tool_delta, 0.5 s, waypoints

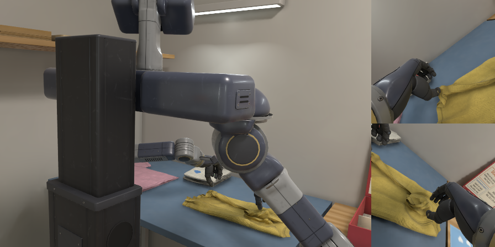R 270 407 982, 12 98 15, 60 -19 78, 30, tips 15 25 124, 21 70 125, 4 69 125, -12 70 121, -28 72 109. L 131 409 1196, 23 93 29, -57 37 -73, 34, tips 15 -22 124, 21 -71 126, 4 -71 125, -12 -72 122, -28 -74 110. Base. Camera 484, 1 16 99, 100 -4 0

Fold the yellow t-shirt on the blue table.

R503518512522500501501t500500500m500501500r500499501l500500500 L488503492496504512502t500501500i500499500m500499500r500499500l500499500 B500500500
